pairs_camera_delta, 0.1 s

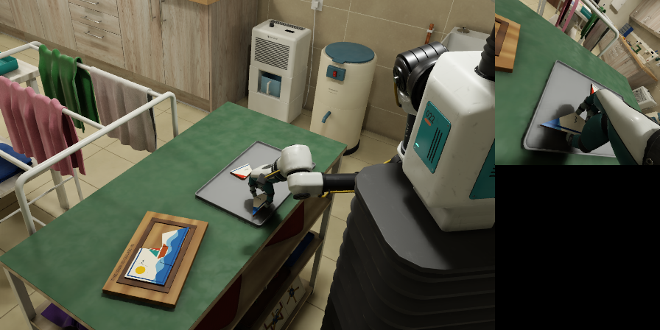R 39 98 1328, -4 79 61, -65 -48 59, 24, tips 15 20 125, 15 73 125, 7 44 66, -10 41 59, -21 40 53. Base. Camera 909, 4 -80 -60

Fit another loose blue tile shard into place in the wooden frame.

position x=-12 y=-12 z=-16 rotation rx=+0.2 ry=-4.8 rz=-3.6 grip=-15 thumb thumb_x=+0 thumb_y=+7 thumb_z=-1 index index_x=+0 index_y=-6 index_z=-1 middle middle_x=+0 middle_y=+0 middle_z=+0 ring ring_x=+0 ring_y=+0 ring_z=+0 little little_x=+0 little_y=+0 little_z=+0 | base forward=+0 left=+0 turn_left=+0.0
